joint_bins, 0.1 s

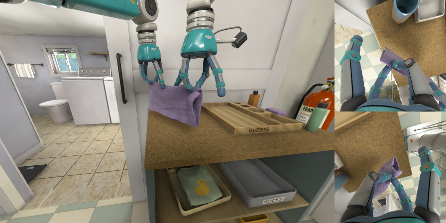R joints 106 39 -88 89 -71 82 127, 471 -82 163, 0 -1 -100, -52 85 -1, 3, tips 0 -5 121, 76 0 122, 0 11 121, -82 0 119. L joints 98 18 -71 42 -91 86 -15, 619 46 166, 16 -7 -98, 51 -85 15, 1, tips 0 9 121, 76 0 122, 0 -5 119, -75 0 122. Torso joints 434. Base. Head -1 20. Camera 170 -2 208, 94 -2 -34, -2 -100 0

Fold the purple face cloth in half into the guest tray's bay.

131 122 127 124 131 128 142 0 128 128 128 128 128 128 128 128 128 128 128 128 127 130 128 130 127 124 115 0 128 128 128 128 128 128 128 128 128 128 128 128 128 128 128 128 128 128
